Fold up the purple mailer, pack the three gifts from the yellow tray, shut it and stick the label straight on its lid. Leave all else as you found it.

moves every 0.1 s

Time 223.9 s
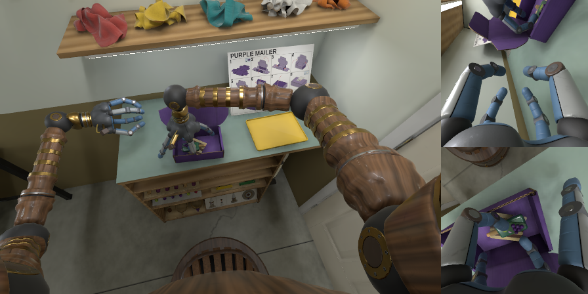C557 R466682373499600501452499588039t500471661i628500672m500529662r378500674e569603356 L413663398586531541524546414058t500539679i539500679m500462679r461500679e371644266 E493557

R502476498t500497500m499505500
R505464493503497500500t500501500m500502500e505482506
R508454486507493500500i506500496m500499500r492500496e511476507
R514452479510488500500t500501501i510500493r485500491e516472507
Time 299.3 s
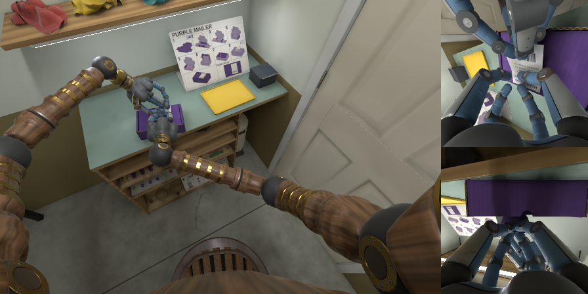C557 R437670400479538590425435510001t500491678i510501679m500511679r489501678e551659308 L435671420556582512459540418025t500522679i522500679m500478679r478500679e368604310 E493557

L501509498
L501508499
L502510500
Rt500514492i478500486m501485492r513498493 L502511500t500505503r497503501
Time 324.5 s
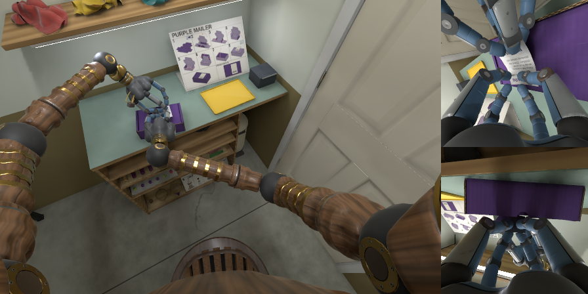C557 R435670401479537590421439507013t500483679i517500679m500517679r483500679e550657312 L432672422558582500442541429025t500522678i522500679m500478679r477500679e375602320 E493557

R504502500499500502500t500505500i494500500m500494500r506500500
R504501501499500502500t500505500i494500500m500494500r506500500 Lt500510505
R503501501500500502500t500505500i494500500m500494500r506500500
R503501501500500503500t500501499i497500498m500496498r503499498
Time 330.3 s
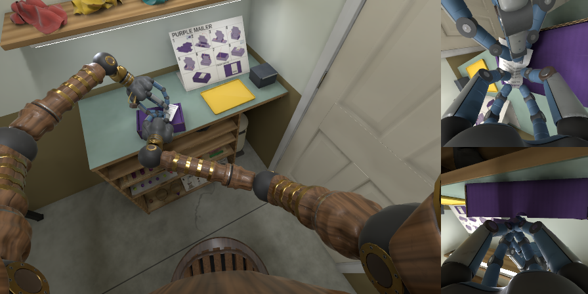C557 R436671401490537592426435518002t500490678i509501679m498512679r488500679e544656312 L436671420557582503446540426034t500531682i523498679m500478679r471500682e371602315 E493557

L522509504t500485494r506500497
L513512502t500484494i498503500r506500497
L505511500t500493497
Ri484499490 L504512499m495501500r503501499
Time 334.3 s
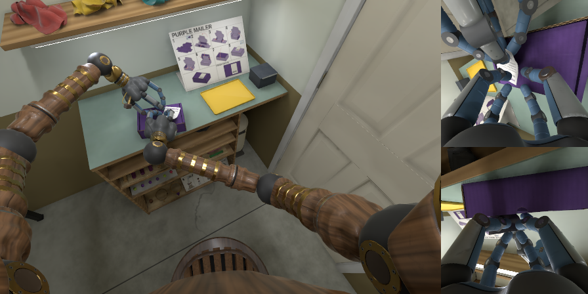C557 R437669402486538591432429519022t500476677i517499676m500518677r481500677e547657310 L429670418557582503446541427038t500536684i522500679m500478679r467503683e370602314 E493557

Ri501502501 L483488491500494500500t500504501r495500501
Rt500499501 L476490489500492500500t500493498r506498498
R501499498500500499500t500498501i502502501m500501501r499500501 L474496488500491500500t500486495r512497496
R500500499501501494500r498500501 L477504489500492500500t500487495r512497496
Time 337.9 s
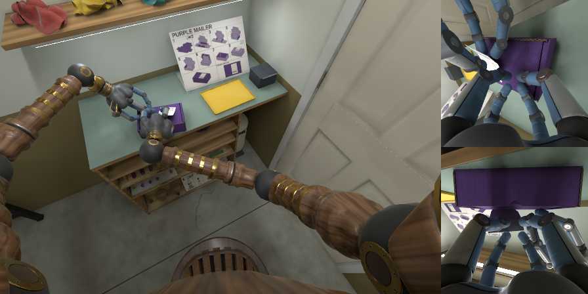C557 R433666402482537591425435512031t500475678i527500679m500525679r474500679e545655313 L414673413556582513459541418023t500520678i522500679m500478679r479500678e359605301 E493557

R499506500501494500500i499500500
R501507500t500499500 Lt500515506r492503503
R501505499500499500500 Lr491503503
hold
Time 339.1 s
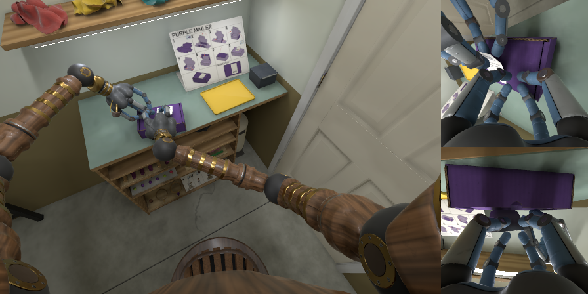C557 R432666402466537587425434498032t500474679i526500679m500525679r474500679e554658310 L414672413556582513459541418024t500521678i522500679m500478679r478501678e359605301 E493557

R501504500500494500500
R501506499t500500499
R501506499500500500500 Lr490499505
R501504500
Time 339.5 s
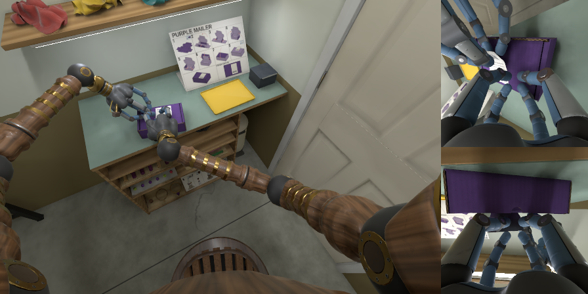C557 R432669402463537585424435496032t500474679i526500679m500525679r474500679e556659309 L414672413556582513459541418024t500522678i522500679m500478679r479501679e359605301 E493557

R501501500
Lr489499504
Lt500514505
hold
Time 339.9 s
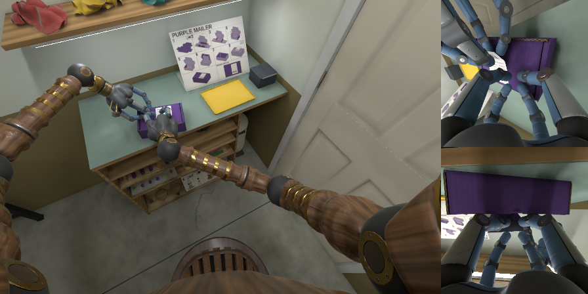C557 R432669402464537585424435496031t500474678i526500679m500525679r474500679e556659309 L414672413556582513459541418024t500522678i522500679m500478679r478501679e359605301 E493557

L502506498r489499504
Rt500500501 L502501498
L502496498t500513506r488498505
L501493498r491499504
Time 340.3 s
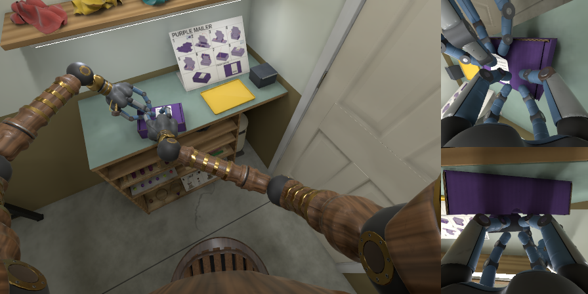C557 R433669401464537585424435496031t500474679i526500679m500525679r474500679e556659309 L415671413556582513459541418031t500529681i522500679m500478679r471499682e359605301 E493557

L503491501t500507503
L508488508500501500500t500502501r500501500
L515488513500502500500t500493498r508501497e512490521
L523493512500504500500t500490496r509501496e515492521
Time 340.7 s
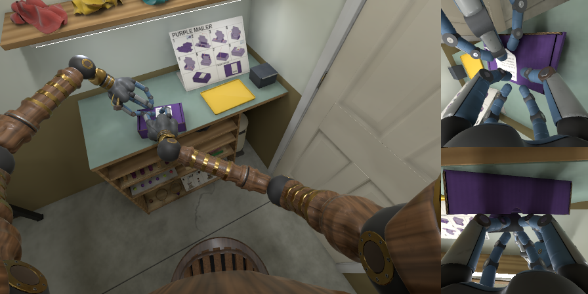C557 R433669401464537585424435496032t500474679i526500679m500525679r474500679e557659308 L419667417556582511457540419032t500529682i522500679m500478679r472500681e361602305 E493557

Rt500500499 L528497508501504500500t500491496e515497519
L529499506501504500500r504500498
L527500505500504500500
L525505503500503500500
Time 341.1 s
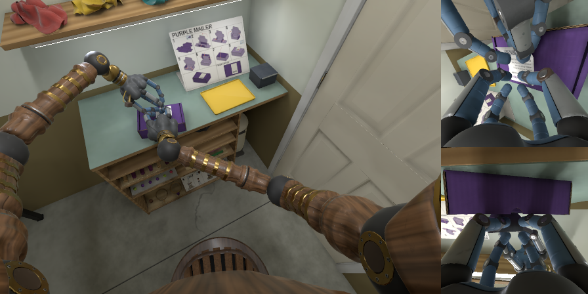C557 R433669401464537585424435496031t500474678i526500679m500525679r474500679e556659308 L431667420557582507452541422025t500523679i522500679m500478679r477500679e367602311 E493557

L519510501500502500500
L510511499
L504509499
L501508498
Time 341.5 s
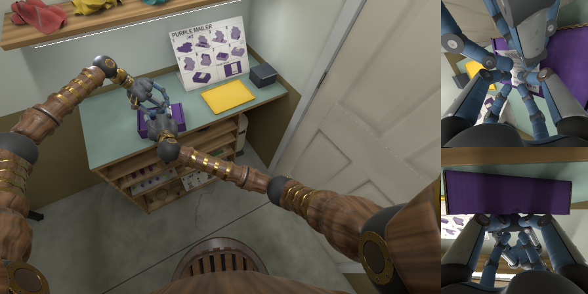C557 R433669401464537585424435496032t500474679i526500679m500525679r474500679e556659308 L434672420557582507451541423024t500522678i522500679m500478679r478500679e370604313 E493557

L501508498
L501510499e505502504
Rt500500501 L501512500r499502501
L502511501r497503501
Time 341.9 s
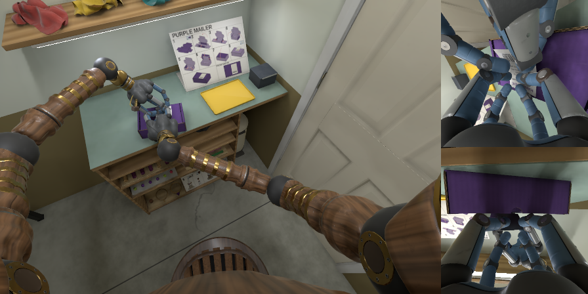C557 R432669402464537586424435496032t500474679i526500679m500525679r474500679e556659309 L434674420557582507451541423020t500517676i522500679m500478679r482497677e370604315 E493557

Rt500501500 Lt500506503r496504502
Lt500509505r493505503
Lt500511506r492505505
Lt500512507r490505505
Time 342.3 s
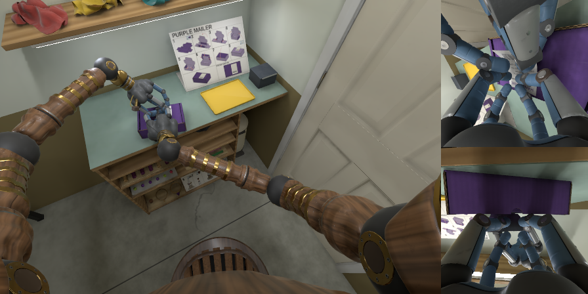C557 R432669402464537586424435496031t500474679i526500679m500525679r474500679e556659309 L434674420557582507451541423018t500516675i522500679m500478679r483498676e371604315 E493557

Lt500513507r489506505
L502509499t500515507r488506505
R501499500499499501500 Lt500516508r487506506
R502499500499496505500 Lt500517508r486506506
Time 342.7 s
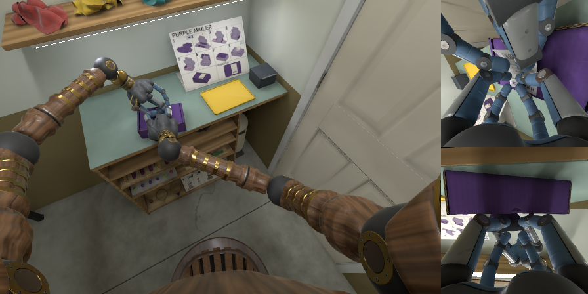C557 R432669402462537585425434495032t500474679i526500679m500525679r474500679e556659309 L434673421557582507451541423019t500517676i522500679m500478679r483499676e371604315 E493557

R504499500498493508500 Lt500518508r485506506
R505499500498491509500e520504494 Lt500519508r484505507
R505499500498491509500 Lt500520508r483505507
R504499500498491509500 Lt500520509r482505507
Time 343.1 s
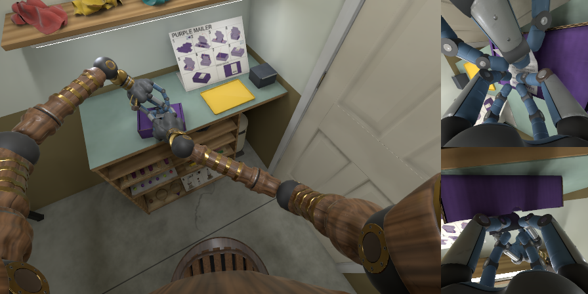C557 R433669402447533578436424489031t500474679i526500679m500525679r474500679e564661306 L434673421557582507451541423020t500518676i522500679m500478679r482500677e370604315 E493557

R504499500498491509500 Lt500521509
R504499500498491509500 Lt500522509r481505508
R504499500498492508500 Lt500522509r480504508
Lt500523509
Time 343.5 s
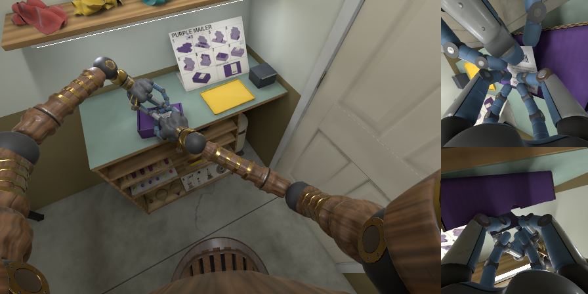C557 R434668401435528570447416484031t500475679i526500679m500525679r474500679e571661304 L434673421557582507451541423021t500519677i522500679m500478679r481501677e370604315 E493557

Lt500524509r479503508
Rt500500499 Lr478503508
hold
R501501499 Lt500524509r477503508
R502500495t500499500 Lt500525509r476502508
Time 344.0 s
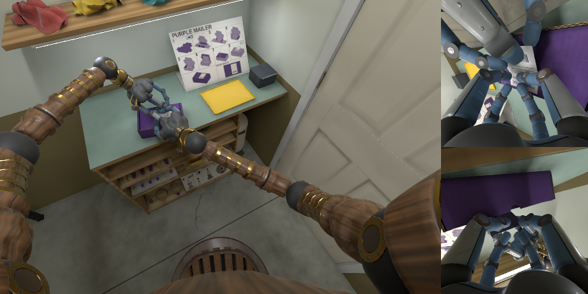C557 R434668401435529570447417485031t500475679i526500679m500525679r474500679e572661305 L434673421557582507451541423022t500519677i522500679m500478679r481501677e370604315 E493557

R503499491 Lr475502509
R504499488
R505499487t500504498 Lr474501508
R505499485t500507497 Lr474501508
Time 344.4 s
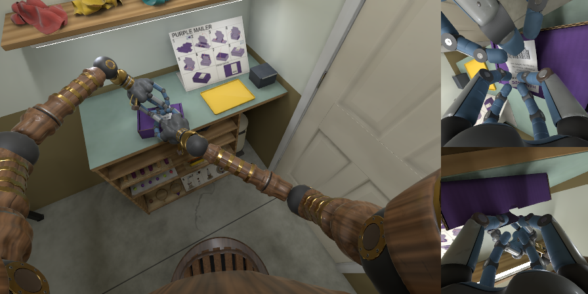C557 R435667398434528570447417484037t500468681i526500679m500525679r474500679e573663301 L434672421558581507452541423023t500521678i522500679m500478679r480502678e370604314 E493557

R505498484 Lr474500508
R505499489t500501500 Lr474500509
R503500492 Lr474500509
R502500496 Lt500523508
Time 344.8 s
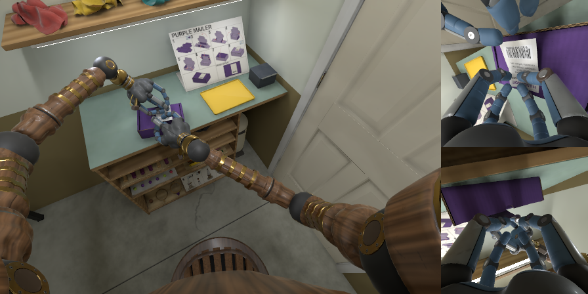C557 R437667392434528570447416484031t500475679i526500679m500525679r474500679e574665296 L434672421557582507451541423023t500521678i522500679m500478679r479501678e370604315 E493557

Lr473500509
hold
Lr472499509
hold
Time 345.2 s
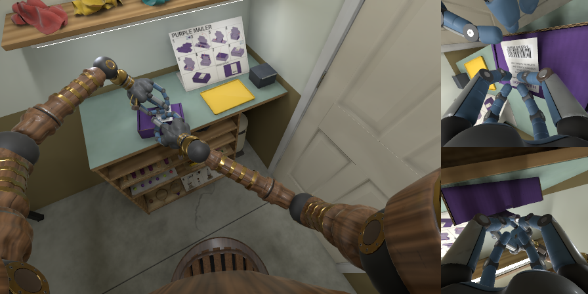C557 R437667392434528570447416484031t500474679i526500679m500525679r474500679e574665296 L434672421557582507452541423023t500521678i522500679m500478679r479501678e370604315 E493557

hold
R500500500 Lt500522508r472499509
R500501500
hold
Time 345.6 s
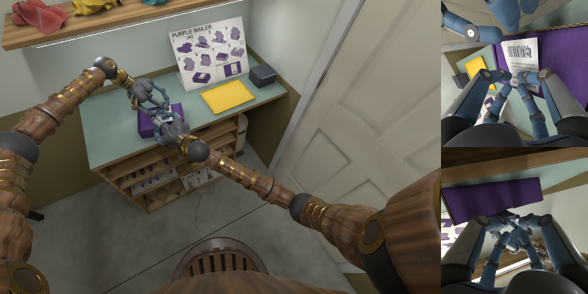C557 R437667392434528570447417484031t500474679i526500679m500525679r474500679e574665296 L434672421557582507452541423023t500521678i522500679m500478679r479500678e370604315 E493557

Lr471500509
hold
R501499500t500499500i501500500m500501500r499500500
R510493492t500493500i506500500m500507500r493500500e514496504 L501509498
R523486480499500499500t500488500i512500500m500512500r488500500e526496498 L501504498t500521507
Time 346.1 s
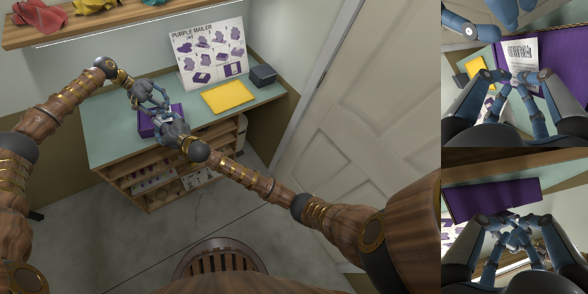C557 R438666390434528570447416484035t500472679i527500679m500527679r473500679e577665296 L434672421557582507452541423024t500522678i522500679m500478679r477499679e370604315 E493557

R536483481498502495500t500488500i512500500m500513500r487500500e531495498 L501500498t500520507r472501509
R543482489497503491500i509500500 L501497498i502500500m500499500
R546484499495503489500 L501493495499500503500t500519503i507500500m500493500r472503505
R547486505494504487500 L501489491499499508500t500521500i512500500m500488500r470503501
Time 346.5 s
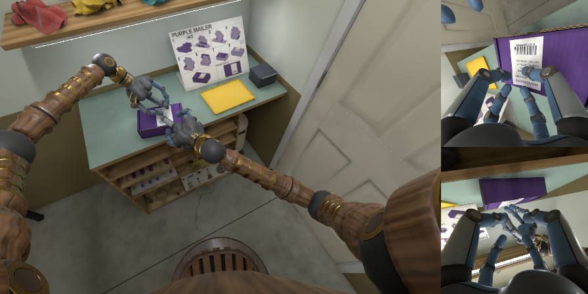C557 R456659385440538571438422489059t500461679i539500679m500539679r461500679e591661297 L434669420556583507451540423043t500539684i524500678m500476678r462497685e369602314 E493557

R547486507494505486500 L502489488498498513500t500510497i511500500m500489500r476504499
R547485507495505485500 L503492486497497517500t500492496r488503497e497472510
R548485507495504485500 L505495485496497519500t500486497r510501497e502470514
R549486507494505486500 L505497485496497519500t500488498r522499496e506472516
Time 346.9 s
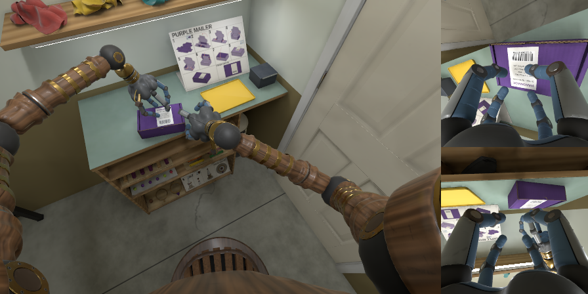C557 R477654388455554571423436499060t500460679i540500679m500540679r460500679e601652306 L435667414535594505446524419055t500541680i534500678m500466678r442501683e366591316 E493557

R536490505495504489500 L505498486496497519500r522499496
R516495503 L504498486496497520500r514499497
L503503487497497517500r507499498
L503511490498498513500
